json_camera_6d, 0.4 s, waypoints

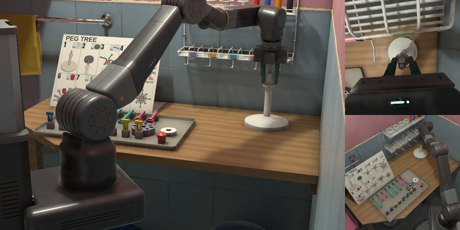R 341 -124 1805, 5 87 49, 96 10 -27, 34. Base. Camera 609, 1 -95 -31
{"arm": {"position": [0.341, -0.124, 1.805], "rotation": [0.285, -0.486, 0.826, 0.957, 0.095, -0.274], "gripper": 0.034}, "base": [0.000, 0.000, 0.000]}

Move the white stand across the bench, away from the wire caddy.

{"arm": {"position": [0.340, -0.124, 1.806], "rotation": [0.285, -0.487, 0.826, 0.957, 0.094, -0.274], "gripper": 0.007}, "base": [0.000, 0.000, 0.000]}
